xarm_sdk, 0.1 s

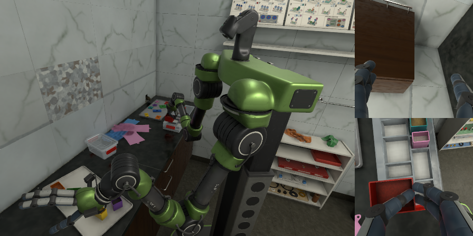R 206 -741 125, -20 -28 -94, -90 43 7, 0, tips 0 -7 144, 12 6 146, -12 5 146. L 615 359 400, 96 26 -14, -11 -13 -98, 126, tips 0 75 145, 12 -74 147, -12 -74 147. Base. Camera 321 691 866, -9 -88 -46, -100 7 6
right.set_servo_cartesian([205.8, -740.6, 124.9, 176.0, -19.8, -114.1])
right.set_gripper_position(0)
right.move_thumb(0.0, -6.9, 143.8)
right.move_index(11.5, 5.9, 145.7)
right.move_middle(-11.5, 5.5, 145.9)
left.set_servo_cartesian([614.7, 358.5, 400.3, -98.3, -5.6, -74.0])
left.set_gripper_position(850)
left.move_thumb(0.0, 75.2, 145.4)
left.move_index(11.5, -74.0, 146.6)
left.move_middle(-11.5, -74.0, 146.6)
base.move(0.0, 0.0, 0.0)

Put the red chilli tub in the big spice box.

right.set_servo_cartesian([206.2, -740.5, 110.9, 175.1, -19.8, -113.3])
right.set_gripper_position(2)
right.move_thumb(0.0, 17.9, 128.0)
right.move_index(11.5, -14.4, 134.5)
right.move_middle(-11.5, -16.2, 133.3)
left.set_servo_cartesian([614.6, 358.6, 400.2, -98.3, -5.8, -74.0])
left.move_index(11.5, -74.1, 146.5)
left.move_middle(-11.5, -74.1, 146.5)
base.move(-0.1, -0.1, 0.0)
